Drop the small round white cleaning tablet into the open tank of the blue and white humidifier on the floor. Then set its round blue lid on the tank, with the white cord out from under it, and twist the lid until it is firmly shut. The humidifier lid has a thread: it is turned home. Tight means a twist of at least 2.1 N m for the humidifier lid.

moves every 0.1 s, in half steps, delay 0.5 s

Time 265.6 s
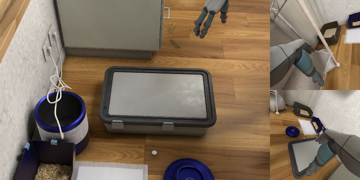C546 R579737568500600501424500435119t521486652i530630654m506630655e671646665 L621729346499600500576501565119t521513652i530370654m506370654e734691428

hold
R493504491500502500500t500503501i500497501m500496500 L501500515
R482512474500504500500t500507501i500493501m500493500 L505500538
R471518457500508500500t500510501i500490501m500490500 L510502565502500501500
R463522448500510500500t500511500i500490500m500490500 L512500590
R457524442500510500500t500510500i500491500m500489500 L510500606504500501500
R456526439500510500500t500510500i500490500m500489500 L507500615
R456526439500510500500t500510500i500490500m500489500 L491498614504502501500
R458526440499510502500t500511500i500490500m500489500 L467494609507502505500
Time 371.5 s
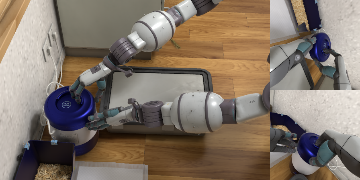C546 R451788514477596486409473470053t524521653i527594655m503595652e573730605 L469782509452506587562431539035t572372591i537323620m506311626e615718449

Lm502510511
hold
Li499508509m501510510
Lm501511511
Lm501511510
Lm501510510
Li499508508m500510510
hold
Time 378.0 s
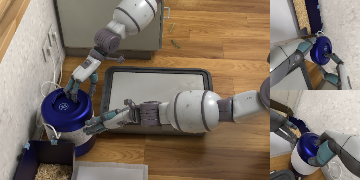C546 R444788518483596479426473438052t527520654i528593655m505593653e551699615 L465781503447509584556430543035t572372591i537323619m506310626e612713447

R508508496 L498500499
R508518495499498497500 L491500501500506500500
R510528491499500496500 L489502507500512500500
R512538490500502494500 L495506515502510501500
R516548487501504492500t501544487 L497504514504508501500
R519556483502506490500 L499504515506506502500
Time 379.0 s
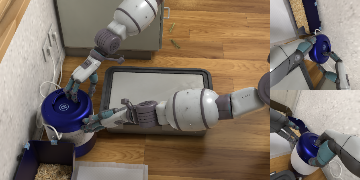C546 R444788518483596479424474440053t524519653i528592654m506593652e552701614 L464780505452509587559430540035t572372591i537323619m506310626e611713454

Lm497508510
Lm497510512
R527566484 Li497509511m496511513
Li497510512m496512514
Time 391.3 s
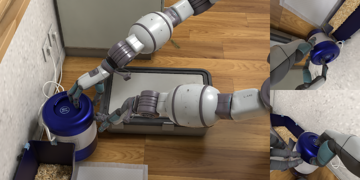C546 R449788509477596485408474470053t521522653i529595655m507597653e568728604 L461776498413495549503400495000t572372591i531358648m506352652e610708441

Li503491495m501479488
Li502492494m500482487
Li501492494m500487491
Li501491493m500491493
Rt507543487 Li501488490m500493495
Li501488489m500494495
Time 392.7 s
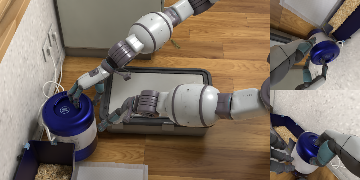C546 R450788509477596485408474470053t522522653i529595655m507597653e568727604 L461776498413495549503400495034t572372591i537324622m506310626e610708441

R506502517498488499500 L502490501500498506500
R505504521498482499500 L502488501500498506500e509504488
R504504525496478499500 L502484501499498508500i501496495e510510489
R500504523496476499500 L504484501499498508500e513512488
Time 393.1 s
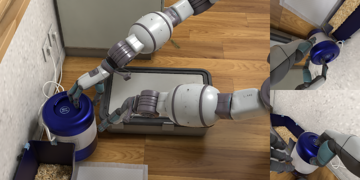C546 R450788509477596485408474470053t522522653i529595655m507597653e568727604 L461776498413495549503400495034t572372591i538324622m506310626e610708441

R494504523497474497500t502543486 L504484499499498508500i501498497e515514488
R491504520497476497500 L504484501501498509500
R489504519496478499500 L504486501501498509500i500502502
R489504513496480499500t498544486m500489499 L502486501501498509500i499502502
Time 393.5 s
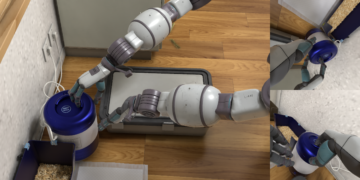C546 R451788512478596484413473459053t526522654i529595655m507596653e565719611 L461773498413491549507400494034t572372591i537323620m506310625e611708439

R490504511497484497500t496543487e455432501 L503492499500498506500
R493504508499490497500e467448498 L502496501
R498504506498494499500t494543486e482474498
Re492488499
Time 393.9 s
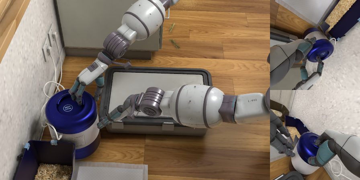C546 R450788515482596481420474446052t529521654i528594655m506594652e558708616 L462770498413487547512401495036t572372591i538321617m506310625e613711437

R503504499
Rt494544486
hold
hold
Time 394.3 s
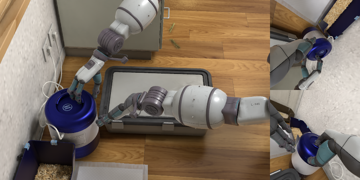C546 R448788518484596479427474437052t530521654i528594655m506593652e550695617 L463767498413483546517402495035t572372591i537323619m506310625e616714437

R507506492497502497500t494543487 L499504502
R510506491498508495500 L501504504
R514508486498512495500 L495504507
R514512484498514493500t496545486 L490504505
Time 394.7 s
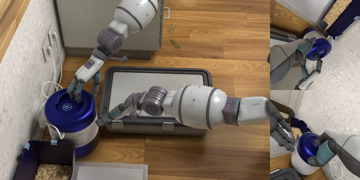C546 R448788518484596479427474437052t529521653i528594655m506593652e550695617 L463767498413483546517402495035t572372591i537323619m506310625e616714437

R514516484 L486500508501502503500
R514520484 L484498509505500504500
R516522487500496494500 L483496513507500505500e489496526
R516522487t501544486m501486498 L487498512506500506500m500502503e509530539
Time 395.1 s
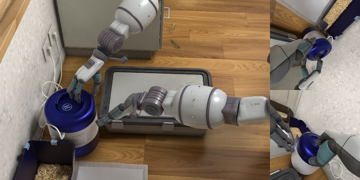C546 R448788518484596479423474441053t524521653i528594655m505595652e553700617 L463768499413483546517402495035t572372591i537323619m506310625e616714438

R519524483498494493500t505542487i502468491m501484498 L490498516509500510500i500502502m501505506e519546547
R524524481498492493500 L492496521510500514500i501503504m502508510e523550549
R526524480 L496490522509502516500i501505507m505511513e524546541
R526524482499492491500 L501486520i505507509m513511513e534556536
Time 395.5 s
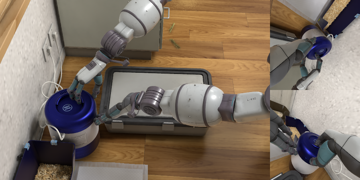C546 R449788516483596480420474446053t521521653i528594655m505596652e556704616 L460767501414480546518402493036t572372591i538322618m506308623e612710441

Li509513515m518516519e541566534
Li507514514m518517519
R528522489 L516494538i502509509m518516517
Li495503503m518516516
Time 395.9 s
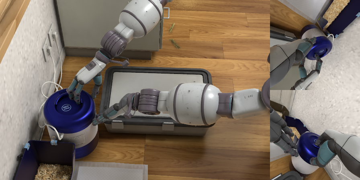C546 R448788516482596480420474446053t522523653i527595655m504597653e556705616 L458769501415482550519402497036t572372591i534321616m499309623e611711446

R533524480500498489500 L513490541533492508500i489500499
R535524474498510489500 L512490543538492507500i484497495m517514513e535560538
R538526465496518488500 L512490543541490504500i484496493m514513513e534558540
R536526460495524485500 L519500554542492502500i486498496m513517518e536564547
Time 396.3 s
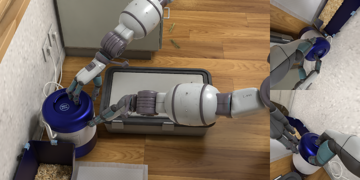C546 R448788515482596480419474447052t529525653i526598655m504596651e556706615 L456768499416482551520402499035t572372591i544325622m502308623e611711446

R533528461495526485500 L524510568542494502500i491501502m511517520e538568554
R531528460495526485500 L524514575545496499500i497506509m505516521
R533528463495522485500 L532522588543500499500i503506509m500514521
R532530465495518485500 L540532600541502498500i507511515m493514522
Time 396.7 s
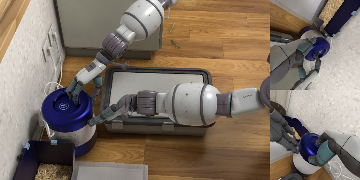C546 R449788514481596481414474456052t529525653i526598655m504596651e561714613 L455766498415479548521402495040t572372591i535321616m508302615e611711446

R531530469495512485500 L541534602i507515519m482513522
R527530472495504485500 Li505515519m482513522
R526530475494498487500 Li499515518m482513522
Li494515518m482512522
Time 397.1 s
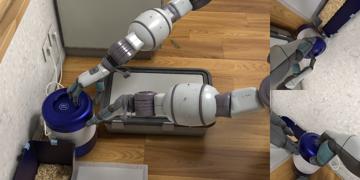C546 R450788510478596483406475479053t523526653i527599655m504599651e569728604 L452762494413476542522403489047t572372591i535313606m515295602e610710447

L549550616i487515517m482512522
Li483515516m482512522
R500502500500500500500 L500502500500500500500i482516516m482513522
Li483516516m482513522
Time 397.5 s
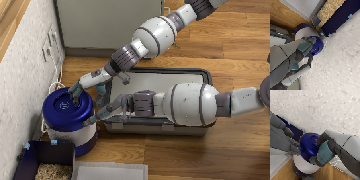C546 R451788509477596485404475491053t523526653i527599655m504600651e572732599 L451760493412473540524404488046t572372591i544317612m514293597e610710447

Li495512510m496513522
R505504498 L528518546i508495496m508515521
Li516488489m514516520
L512490532i512489490m518517520
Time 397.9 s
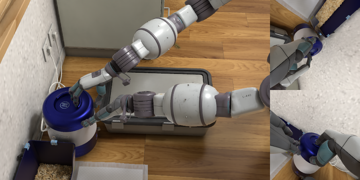C546 R451788508476596486404475492053t524526653i527599655m504599651e572733599 L450760491412473540525404490046t572372591i539318613m508293596e610710447

R507502492 L509486529i505495495m518518519
R509502493 Lm513518518
L508482520510500512500m503517518
R510502495497498497500 L507480515507502509500m491516518
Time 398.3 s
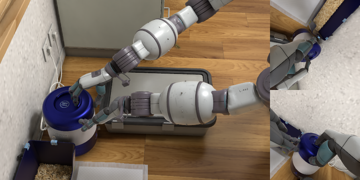C546 R450788510475596488404474493052t526524653i528597655m505596652e572733598 L449762488411480542520402496034t572372591i529331627m501304618e607705446

R510502497497500497500 L506478513504504508500m482516517
R508502496497502497500 L506480513502506505500m482515516
R505504498497502497500 L506482513503506503500m482514514
R502504494496502499500 L507486511504506501500m483513511
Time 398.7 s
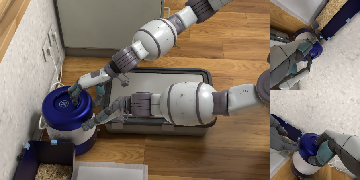C546 R450788509475596488404474494052t528524653i528597655m505595652e572733597 L450763489411480541519402493036t572372591i538323619m518307621e607706446

R501502496496502499500t501542487i501468492m500486499 L507484511504506501500m487510508
L514486514m496506504
R501502496 L520488514m507502501
L517492511m518498498
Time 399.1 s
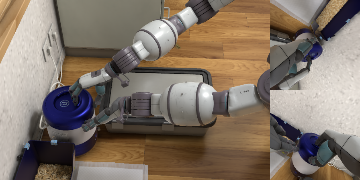C546 R450788510475596489403474496052t526523653i528596655m506596652e572734597 L450762488411482543517402494035t572372591i538323619m508310625e607703443

R501502496496500499500 L512496507m518493494
L508498503504500501500m510495495
Rt504543487i501470492 Lm498498498
L502500501m493501501
